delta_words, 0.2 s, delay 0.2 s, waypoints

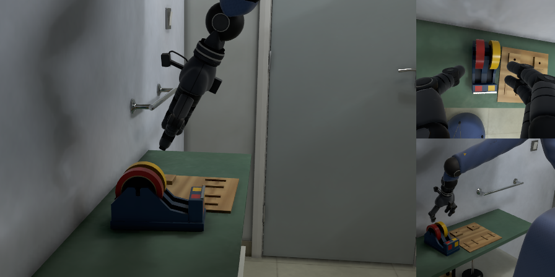R -79 235 1106, -43 89 17, 9 -14 99, 79, tips 0 -52 177, 15 50 178, -15 51 178. Base. Camera 1236, 0 22 98, 100 -1 0

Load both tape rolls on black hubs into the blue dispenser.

done
